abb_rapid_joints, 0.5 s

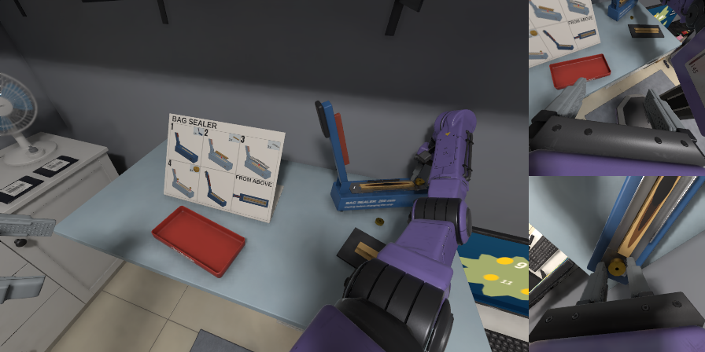R joints -15 71 -107 41 -18 135 148, 139 -850 940, 0 -1 -100, 100 -4 0, 33. L joints 116 48 82 98 129 83 -81, 449 47 1167, -22 -75 -62, -97 26 3, 94. Torso joints 722. Base. Camera 110 -60 1451, 54 -53 -65, -71 -71 0
T_ROB_R: MoveAbsJ [-15.5,71.3,-106.6,40.7,-17.8,134.9,148.3], vmax, fine, tool0;
T_ROB_R: g_MoveTo 32.8;
T_ROB_L: MoveAbsJ [116.1,47.9,82.4,98.4,128.7,83.0,-81.5], vmax, fine, tool0;
T_ROB_L: g_MoveTo 94.0;
Set_torso [722.3];
Set_base [0.0,0.0,0.0];

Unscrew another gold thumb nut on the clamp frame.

T_ROB_R: MoveAbsJ [-22.0,72.2,-106.0,40.4,-10.4,133.1,104.9], vmax, fine, tool0;
T_ROB_R: g_MoveTo 15.8;
